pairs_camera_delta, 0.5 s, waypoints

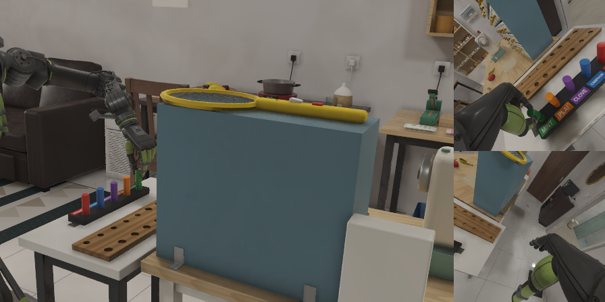R -506 -52 1028, -5 96 27, 81 19 -55, 96, tips 15 -12 123, 21 106 124, 4 106 125, -13 107 122, -28 104 102. L -262 61 1452, -2 97 24, -78 -16 60, 5, tips 16 -32 124, 16 -60 125, 7 -45 63, -10 -43 57, -22 -42 51. Base. Camera 538, 4 -96 -27

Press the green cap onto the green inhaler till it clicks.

R: position x=-1 y=+0 z=+0 rotation rx=+0.0 ry=+0.0 rz=-0.1 | L: position x=+0 y=+12 z=+3 rotation rx=-0.1 ry=-0.2 rz=+0.4 grip=-5 thumb thumb_x=+3 thumb_y=-28 thumb_z=-12 index index_x=+6 index_y=+27 index_z=-13 middle middle_x=+0 middle_y=+0 middle_z=+0 ring ring_x=+0 ring_y=+0 ring_z=+0 little little_x=+0 little_y=+0 little_z=+0 | base forward=-1 left=+0 turn_left=+0.0
